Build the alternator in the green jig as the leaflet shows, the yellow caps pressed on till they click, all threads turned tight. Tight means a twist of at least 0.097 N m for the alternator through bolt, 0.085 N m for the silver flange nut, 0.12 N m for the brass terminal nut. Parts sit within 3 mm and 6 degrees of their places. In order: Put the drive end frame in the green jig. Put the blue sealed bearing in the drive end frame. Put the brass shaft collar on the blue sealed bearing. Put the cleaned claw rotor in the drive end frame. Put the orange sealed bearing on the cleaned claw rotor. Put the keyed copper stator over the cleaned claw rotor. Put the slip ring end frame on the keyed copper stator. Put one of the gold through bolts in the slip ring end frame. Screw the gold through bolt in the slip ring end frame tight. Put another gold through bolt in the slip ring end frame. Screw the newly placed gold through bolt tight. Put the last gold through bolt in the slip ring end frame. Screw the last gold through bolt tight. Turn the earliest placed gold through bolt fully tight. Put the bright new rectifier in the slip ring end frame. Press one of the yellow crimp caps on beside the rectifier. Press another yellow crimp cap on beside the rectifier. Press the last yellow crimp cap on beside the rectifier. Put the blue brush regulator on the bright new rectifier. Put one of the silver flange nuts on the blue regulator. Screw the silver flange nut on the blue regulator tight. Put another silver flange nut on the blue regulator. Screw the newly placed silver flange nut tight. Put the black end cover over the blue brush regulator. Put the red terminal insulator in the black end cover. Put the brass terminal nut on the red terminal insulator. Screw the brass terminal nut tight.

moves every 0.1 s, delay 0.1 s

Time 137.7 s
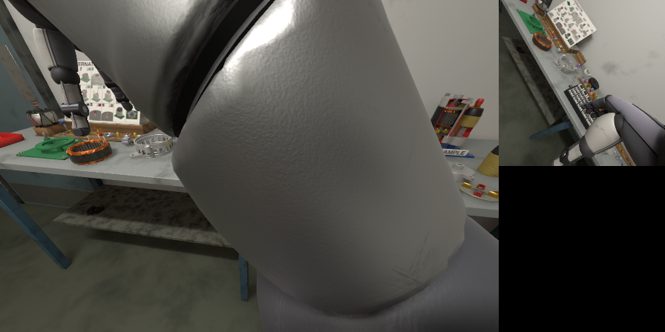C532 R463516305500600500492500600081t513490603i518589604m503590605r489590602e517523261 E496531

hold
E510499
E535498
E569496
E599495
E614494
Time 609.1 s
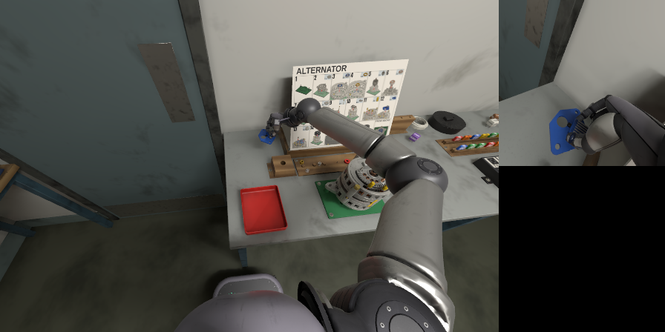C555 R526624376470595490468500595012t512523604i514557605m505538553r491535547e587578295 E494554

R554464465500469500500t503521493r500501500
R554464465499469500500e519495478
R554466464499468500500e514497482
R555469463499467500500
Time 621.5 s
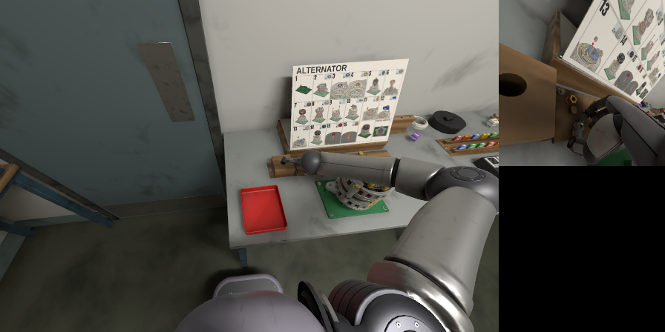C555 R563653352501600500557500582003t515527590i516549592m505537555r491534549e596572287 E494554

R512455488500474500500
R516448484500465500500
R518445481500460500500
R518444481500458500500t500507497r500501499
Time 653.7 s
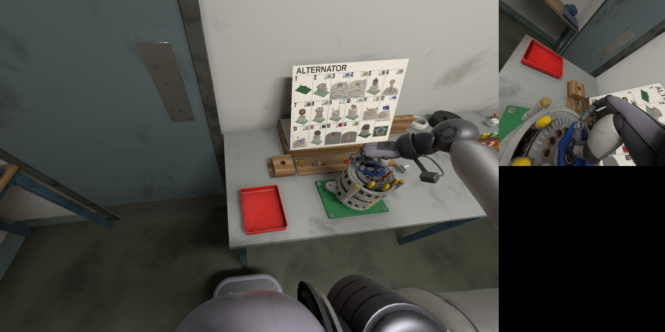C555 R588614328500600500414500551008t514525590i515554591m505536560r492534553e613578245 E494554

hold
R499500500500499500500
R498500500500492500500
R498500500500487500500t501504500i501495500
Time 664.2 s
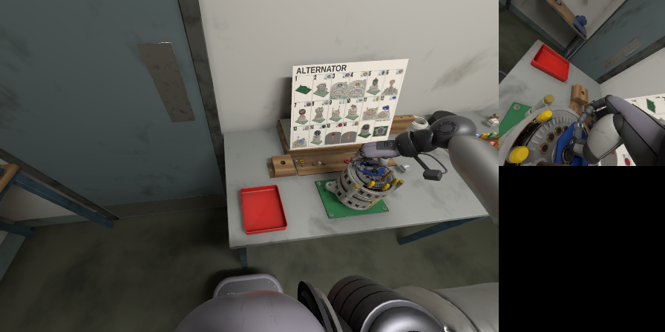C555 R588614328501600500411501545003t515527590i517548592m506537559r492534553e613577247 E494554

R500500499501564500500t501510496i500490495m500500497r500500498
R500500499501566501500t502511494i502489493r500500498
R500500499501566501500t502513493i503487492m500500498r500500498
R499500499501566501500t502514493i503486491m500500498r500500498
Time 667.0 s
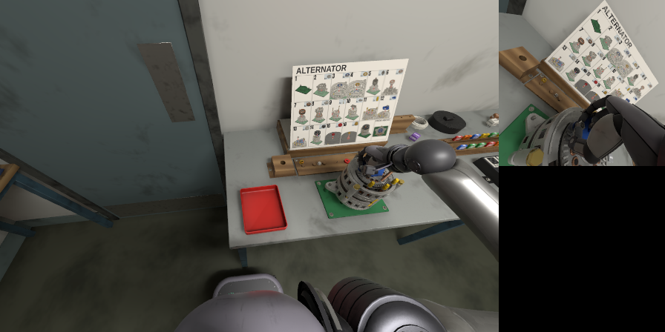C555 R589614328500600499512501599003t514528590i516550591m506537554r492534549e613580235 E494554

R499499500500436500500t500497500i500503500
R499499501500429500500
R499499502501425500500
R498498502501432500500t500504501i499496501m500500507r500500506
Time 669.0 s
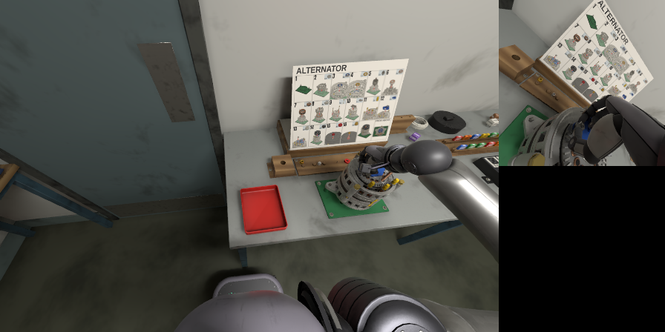C555 R589614328501600499509501600003t514527590i515550592m506537556r492534550e613580235 E494554

R499499501500428500500
R498499501500424500500t500499500
R498498502501435501500t500504501i500495500m500500506r500500504
R498498501501457501500i500495500
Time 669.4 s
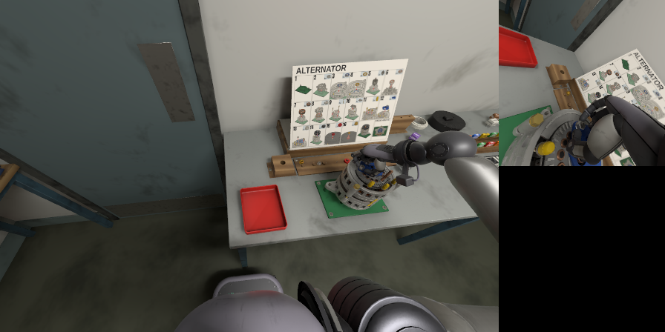C555 R589615328501600499439502579009t514524590i515553592m506537556r492534551e613579239 E494554

Ri500495500r500500504
Rt500501499i500498499
Rt501507496i502492495m500500498r500500499
Rt502513492i503487491r500500497
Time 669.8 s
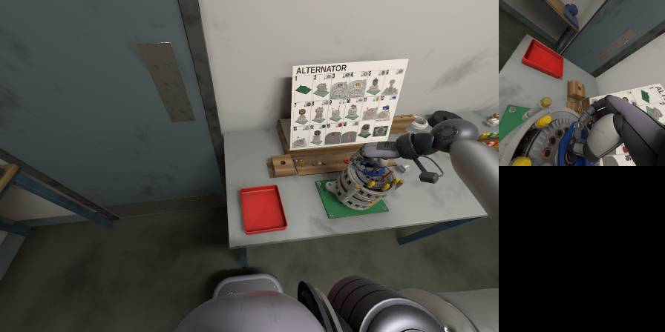C555 R588614328500600500414500551004t514526591i515550592m506537562r492534555e613577246 E494554

R499500500500513500500t502515492i503486491m500500497
R499500500500537500500t502515492i503485491m500500497r500500498
R499499500500558500500t501511495i502488494r500500498
R499499499501570500500t501509496i502490495m500500497r500500498
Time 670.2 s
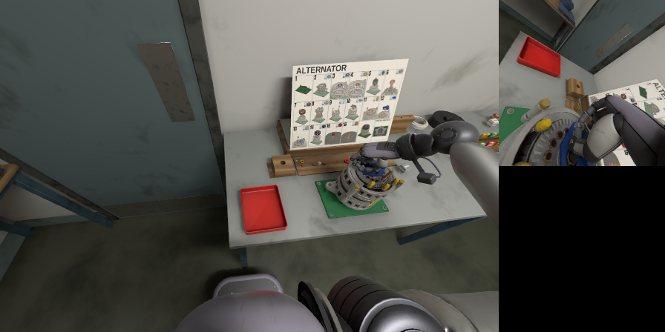C555 R588614328501600499421501561003t515527590i515549591m506537559r492534553e613578243 E494554

R499500499501572500500t501512494i501488493r500500498
R498499499502572500500t503513493i499488492m500500497r500500498
R499499499502562500500t502510495i499489494m500500499
R498499499502524500500t501503499i499497499m500500501r500500501
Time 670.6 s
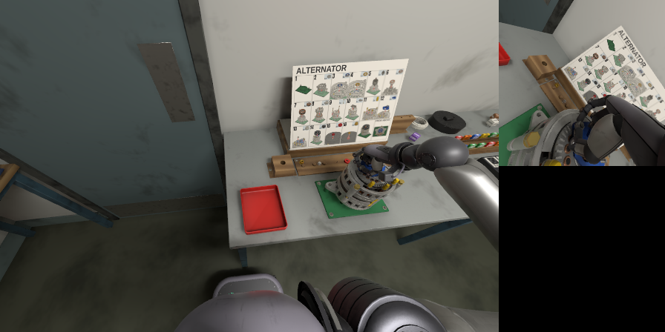C555 R589614328501600499487502599002t513528590i519549592m506537556r492534550e613580235 E494554

R499499500501481500500t500499500i502500500
R499499500500447500500t500497500i502502500
R499499500500433500500t500496500i501503499
R499499501500427500500t500496500i501503499
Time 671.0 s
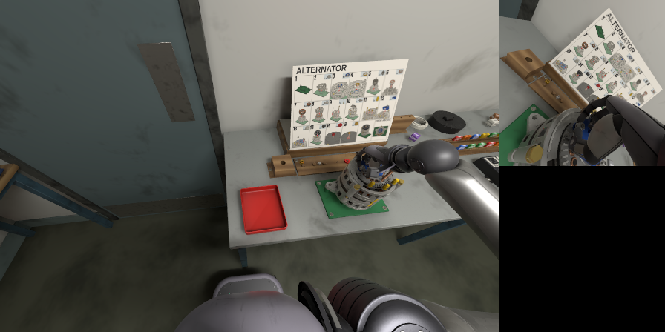C555 R588614328501600499490501600004t513527590i518550592m506537557r492534551e613580235 E494554

R499499502500425500500t500499500
R498498502501439501500i500503500m500500502r500500501
R497498501501462501500i498502500m500500503r500500503
Rt501500500i497502500m500500504
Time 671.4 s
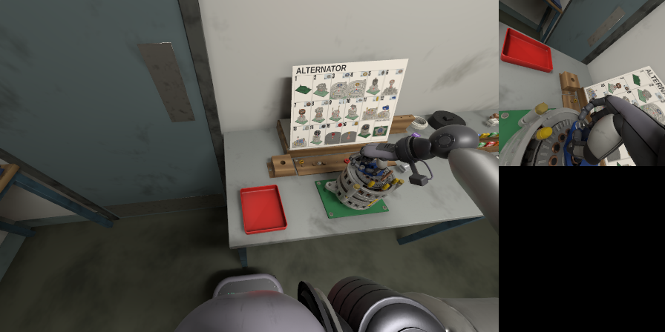C555 R589615328501600499423502563008t513524590i518553591m506537557r492534551e613578243 E494554

R498499499501495500500
Rr500500501
Ri499500500r500500501
Rm500500501
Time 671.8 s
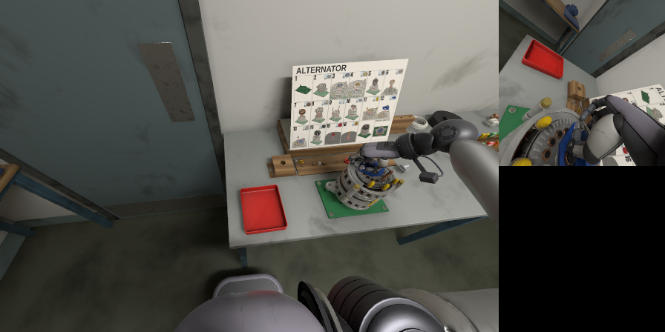C555 R588614328500600500414500551009t514524590i515555591m506537561r492534554e613577246 E494554

R499499500
R500499500500498500500
R500499500500497500500t500505500i500495500r500500501
hold
Ri500495500
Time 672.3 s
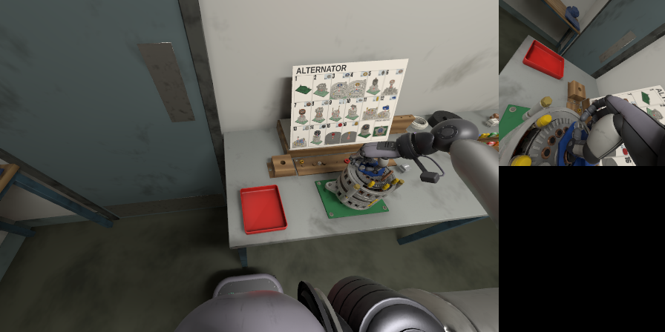C555 R588614328500600500413500550006t514526590i515553592m506537562r492534555e613577246 E494554

Rt500498500i501495500
Rt500499499i500499499
Rt501505497i501494496m500500499r500500498
Rt501513494i502489493m500500497
Rt502515492i503487492r500500497
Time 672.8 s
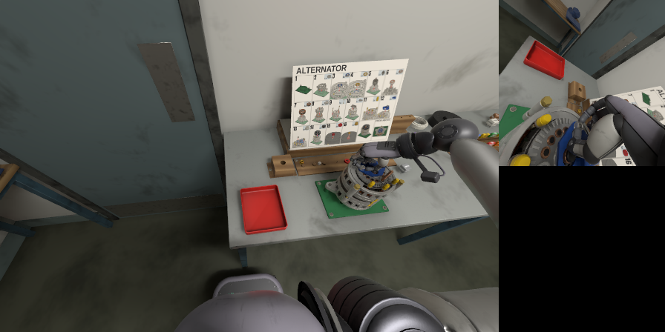C555 R588614328500600500413500549004t515527590i515549591m506537561r492534555e613577246 E494554

R499499500500502500500m500500497
R499499500500507500500t501512494i502488494m500500497r500500498
R499499500500513500500t501508497i502492497r500500498
R499499500499518500500t500507497i500493497m500500497r500500498
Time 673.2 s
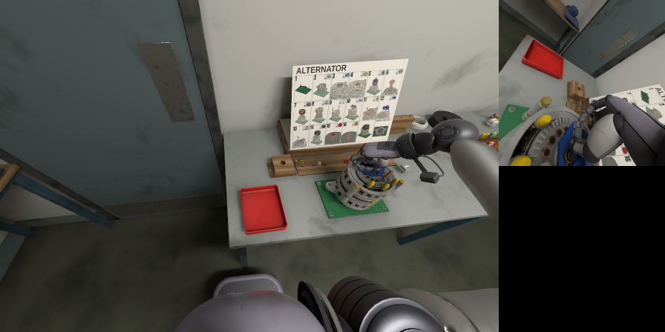C555 R588614329500600501415500552003t514528590i518549591m506537557r492534552e613577246 E494554

R498499499500520500500t502508497r500500498
R499499500500520500500t502507497m500500498r500500498
R499499500500524500500m500500498r500500498
R500500500500535500500r500500498
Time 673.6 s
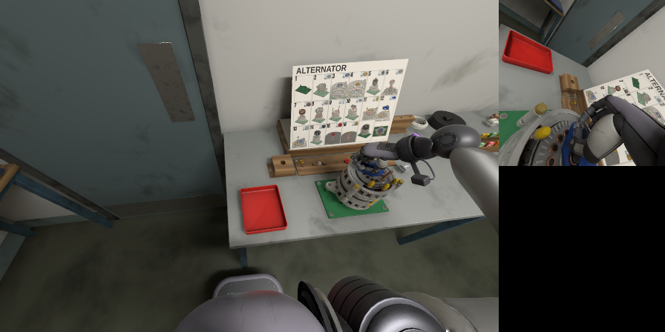C555 R588614328500600500428500569003t514527590i515549592m506537555r492534550e613579242 E494554

R499500500500547500500m500501498r500501498
R499499499500555500500
R499499499500559500500t502509496i502492496
R499499499501560500500t502510495i502490494r499501499
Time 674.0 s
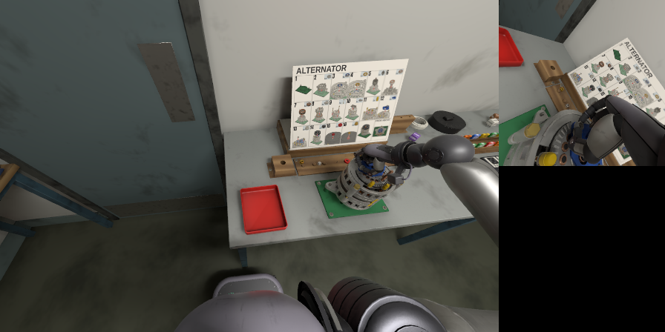C555 R589614328501600499470501596003t514527590i515549592m506538553r492535548e613580236 E494554

R499499499501549500500t501507497i501493497r500501500
R498499500501512500500t500501499i500498499r500500501
R498499500500473500500t500499500i500501500r501499501
R499500500499444500500t500497500i500503500r500499500
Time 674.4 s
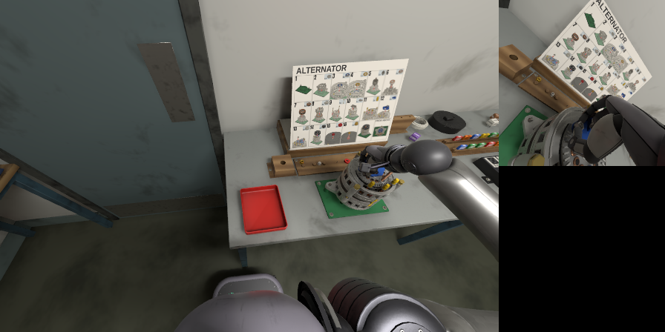C555 R589614328500600500511500599004t514527590i515549592m506538553r492535548e613579235 E494554

R499500500500432500500t500496500i500504500
R499499501500427501500
R498499502501425501500t500502501i500499500m500499507r500499506
R498498502501441501500t500504501i499499500m499499510r500499508
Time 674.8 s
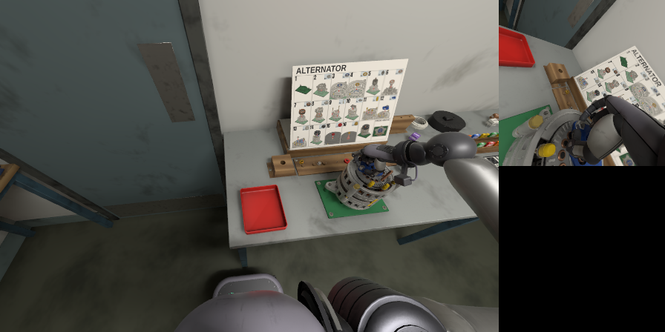C555 R589615328501600498442502582009t514524590i515553592m506538553r492535548e613579237 E494554

R498498501502464501500t500504500
R498498500t500504500i500501500
Rt500501498i500497498m500500501
R498499500500499500500t501506496i502491496m500500498r500501498
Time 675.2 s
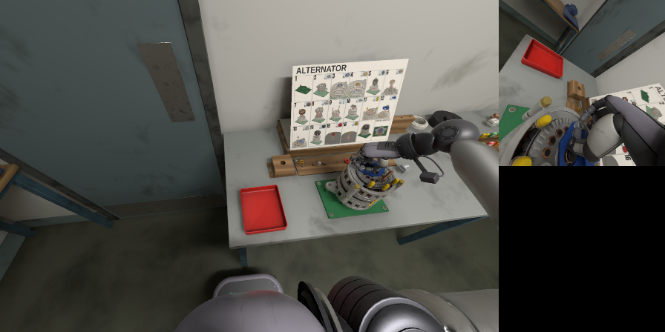C555 R588614328500600500414500551005t514527591i515553592m505537562r492534555e613577245 E494554

Rt502512493i503486493r500500497
Rm500500497
R499499500500502500500t501510495i501491495m500500497r500500498
R499499499500520499500t501512494i498490495r500500498
